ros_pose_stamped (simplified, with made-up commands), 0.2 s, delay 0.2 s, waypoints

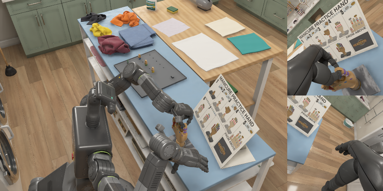R 411 -400 322, 0 0 -100, 100 0 0, 96, tips 15 -12 123, 21 106 124, 4 106 125, -13 107 122, -28 104 102. L 505 -114 236, 5 2 -100, -98 -21 -5, 0, tips 16 -36 124, 17 -57 125, 6 -45 63, -10 -43 56, -22 -41 51. Base. Camera 146 -986 1296, 14 72 -68, 97 -24 -5
right_pose: {position: {x: 0.4105, y: -0.4003, z: 0.3223}, orientation: {x: 0.707, y: 0.707, z: 0.002, w: 0.000}}
right_gripper: {position: 0.0960}
right_thumb: {thumb_x: 0.0150, thumb_y: -0.0121, thumb_z: 0.1231}
right_index: {index_x: 0.0211, index_y: 0.1057, index_z: 0.1242}
right_middle: {middle_x: 0.0040, middle_y: 0.1063, middle_z: 0.1253}
right_ring: {ring_x: -0.0125, ring_y: 0.1067, ring_z: 0.1216}
right_little: {little_x: -0.0281, little_y: 0.1044, little_z: 0.1022}
left_pose: {position: {x: 0.5053, y: -0.1138, z: 0.2359}, orientation: {x: -0.777, y: 0.629, z: -0.015, w: 0.022}}
left_gripper: {position: 0.0000}
left_thumb: {thumb_x: 0.0160, thumb_y: -0.0359, thumb_z: 0.1238}
left_index: {index_x: 0.0166, index_y: -0.0570, index_z: 0.1254}
left_middle: {middle_x: 0.0061, middle_y: -0.0447, middle_z: 0.0631}
left_ring: {ring_x: -0.0100, ring_y: -0.0434, ring_z: 0.0557}
left_little: {little_x: -0.0220, little_y: -0.0415, little_z: 0.0507}
base: {forward: 0.0000, left: 0.0000, turn_left: 0.000}

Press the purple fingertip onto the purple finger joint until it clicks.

right_pose: {position: {x: 0.4119, y: -0.4004, z: 0.3222}, orientation: {x: 0.707, y: 0.707, z: -0.001, w: -0.001}}
right_thumb: {thumb_x: 0.0149, thumb_y: -0.0120, thumb_z: 0.1231}
left_pose: {position: {x: 0.5073, y: -0.1143, z: 0.2259}, orientation: {x: -0.777, y: 0.629, z: -0.011, w: 0.023}}
left_thumb: {thumb_x: 0.0176, thumb_y: -0.0465, thumb_z: 0.1204}
left_index: {index_x: 0.0179, index_y: -0.0459, index_z: 0.1213}
left_middle: {middle_x: 0.0061, middle_y: -0.0447, middle_z: 0.0629}
left_ring: {ring_x: -0.0103, ring_y: -0.0427, ring_z: 0.0559}
left_little: {little_x: -0.0217, little_y: -0.0415, little_z: 0.0506}
base: {forward: -0.0001, left: -0.0001, turn_left: 0.000}
